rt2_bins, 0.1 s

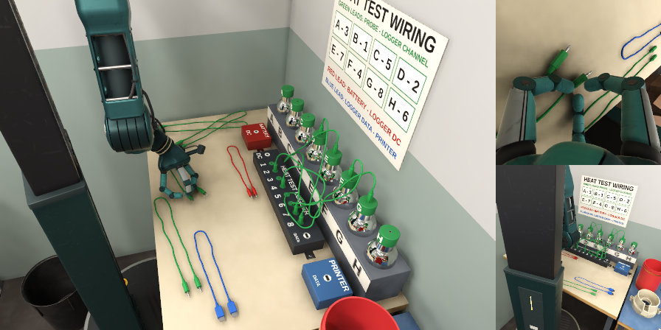R 180 3 10, 2 -61 -79, -86 -42 30, 19, tips 0 -16 135, 16 9 137, -16 9 137. Base. Camera -55 -745 797, 39 65 -65, 86 -51 1

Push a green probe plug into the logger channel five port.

0 130 129 130 128 128 112 211 128 128 128 128 128 128 128 128 128 128 128 128
